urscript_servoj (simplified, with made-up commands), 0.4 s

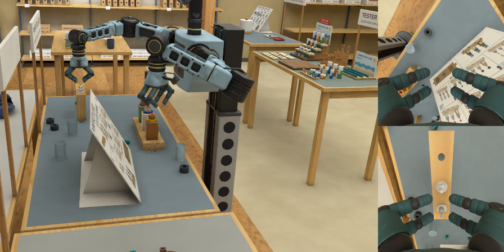R joints 103 42 -107 82 -79 84 37, 546 -238 166, 0 0 -100, -100 -1 0, 24, tips 19 -20 109, 19 20 109, -19 21 109, -19 -21 109. L joints 116 106 -91 131 -80 113 68, 289 408 249, 0 0 -100, 75 66 0, 33, tips 19 25 109, 19 -25 109, -19 -24 109, -19 25 109. Torso joints 683. Base. Camera 549 1826 728, -24 -90 -35, -97 24 5
right: servoj([1.8020, 0.7378, -1.8610, 1.4253, -1.3829, 1.4655, 0.6432])
right: rq_move(200)
right: set_thumb([0.019, -0.020, 0.109])
right: set_index([0.019, 0.020, 0.109])
right: set_middle([-0.019, 0.021, 0.109])
right: set_ring([-0.019, -0.021, 0.109])
left: servoj([2.0198, 1.8576, -1.5850, 2.2837, -1.3883, 1.9652, 1.1886])
left: rq_move(179)
left: set_thumb([0.019, 0.025, 0.109])
left: set_index([0.019, -0.025, 0.109])
left: set_middle([-0.019, -0.024, 0.109])
left: set_ring([-0.019, 0.025, 0.109])
set_torso([0.683])
set_base([0.000, 0.000, 0.0000])

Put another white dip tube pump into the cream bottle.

right: servoj([1.7386, 0.7412, -1.8807, 1.4329, -1.4204, 1.3937, 0.6503])
right: set_middle([-0.019, 0.021, 0.108])
right: set_ring([-0.019, -0.020, 0.109])
set_base([0.000, 0.000, -0.0001])
